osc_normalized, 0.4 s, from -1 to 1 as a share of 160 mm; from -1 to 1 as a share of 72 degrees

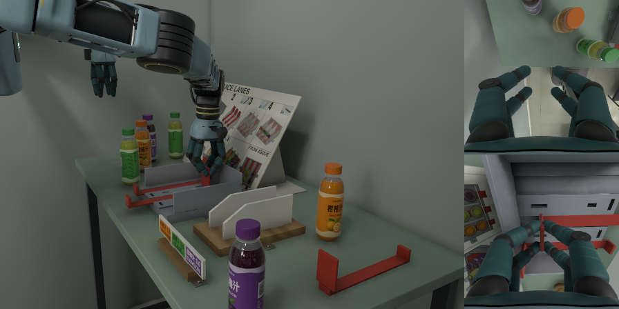R 523 0 80, -4 1 -100, -100 0 4, 0, tips 19 -7 130, 19 8 131, -19 8 131, -19 -7 131. L 362 354 247, 0 -1 -100, 0 -100 1, 30, tips 19 23 131, 19 -23 131, -19 -23 131, -19 23 131. Base. Camera 83 -885 397, 49 83 -27, 86 -50 1

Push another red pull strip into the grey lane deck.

[0.007, 0.008, 0.029, -0.007, -0.158, -0.001, 0.97, 0.000, -0.193, 0.127, 0.000, 0.284, 0.263, 0.000, 0.281, 0.257, 0.000, -0.272, 0.245, 0.000, 0.000, 0.000, 0.000, 0.000, 0.000, 0.46, 0.000, 0.000, 0.000, 0.000, 0.000, 0.000, 0.000, 0.000, 0.000, 0.000, 0.000, 0.000, 0.000, 0.000, 0.000]
